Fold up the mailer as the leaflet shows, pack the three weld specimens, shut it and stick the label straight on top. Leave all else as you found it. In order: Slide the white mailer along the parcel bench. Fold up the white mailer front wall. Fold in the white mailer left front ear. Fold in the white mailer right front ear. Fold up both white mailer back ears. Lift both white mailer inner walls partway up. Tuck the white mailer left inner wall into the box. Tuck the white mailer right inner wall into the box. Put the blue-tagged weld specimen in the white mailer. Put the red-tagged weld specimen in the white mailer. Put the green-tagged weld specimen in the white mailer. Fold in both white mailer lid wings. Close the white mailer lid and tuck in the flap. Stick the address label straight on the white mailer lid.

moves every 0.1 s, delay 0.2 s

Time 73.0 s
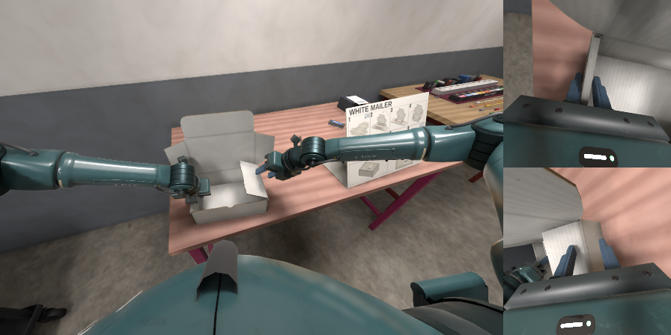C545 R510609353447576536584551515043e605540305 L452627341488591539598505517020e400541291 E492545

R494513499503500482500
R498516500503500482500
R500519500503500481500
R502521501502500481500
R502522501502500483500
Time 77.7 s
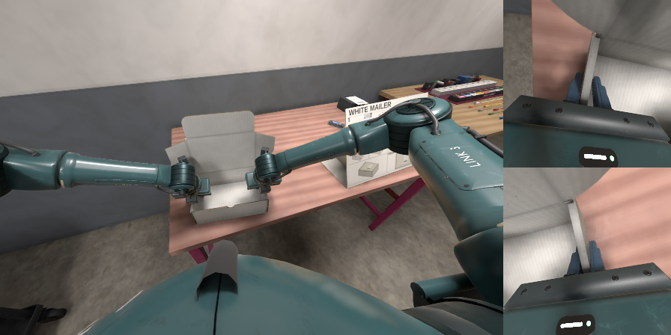C545 R509626353494590543598497518011e577541320 L452628341488591540598505517020e400541292 E492545

hold
hold
R498516502
hold
R499516502
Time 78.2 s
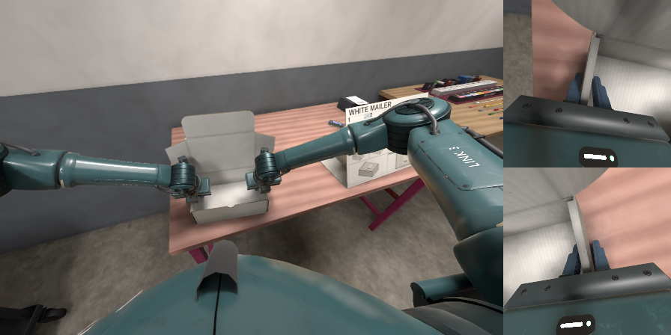C545 R509627353495591540598497519022e577541320 L452628341488591539598505517020e400541292 E492545

hold
R499517503
R499515503505501499514
R498508502
R497500502506502499532
R494491502506502497500
R493486501505501495500
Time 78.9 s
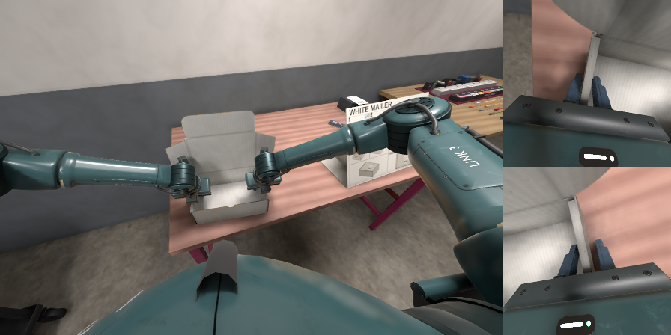C545 R509626352495591540598496519037e577540319 L452628341488591539598505517020e400541291 E492545

R495489500
R498497500502500499500
hold
hold
R500500501
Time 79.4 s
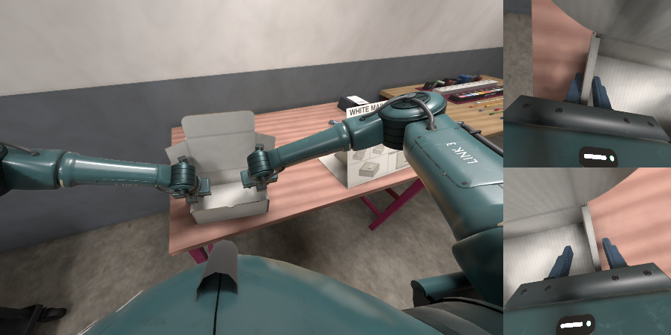C545 R507622352500589545598491518056e573538320 L452627341488591539598505517020e400541291 E492545

R500496501e498493501 L498502501e502499501
R500489501e497485501 L498495501e502491501
R500482500e498480500 L499485501e500483500
R500476499e500478500 L500476500e499479499
R500475499e501478500 L500474500e498478499
R500480501e500482500 L500479501e500480500
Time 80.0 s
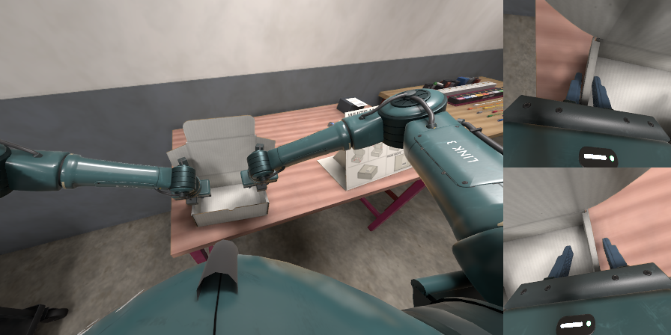C545 R507622352500589545598491518056e573537320 L452629341488591540598505518020e401541291 E492545

R500483501e499483500 L500482500e501481500
R500480500e499480500 L501480500e500480500
R500480499e499480500 L501481500e500481500
R501484500e499482500 L500483500e501482500
R500489501e498486500 L500489500e502486501
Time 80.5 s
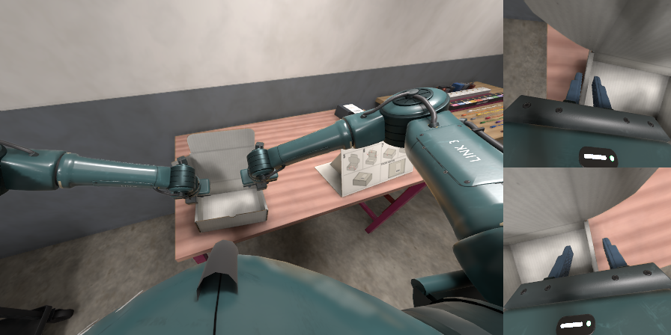C545 R507620352500589545598491518056e573537319 L452627341488590541598505518020e400540291 E492545

R500496500
hold
hold
hold
hold
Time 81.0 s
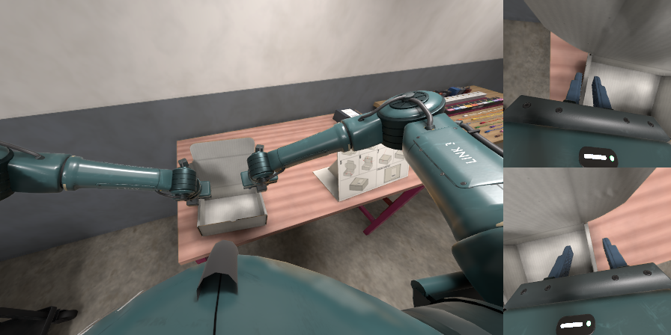C545 R507623352500589545598491518056e573538320 L452630341488590541598505517020e401542291 E492545

R505480494498505501492 L495480494498496499528
R510459487497510502500 L490459487497492498500
R512446483496513503500 L487447483496490497500e482469484
R513443481496514503500e519468491 L486444482495488497500e482467482
R514441482496514503500e519467489 L486443482495488497500e483469479
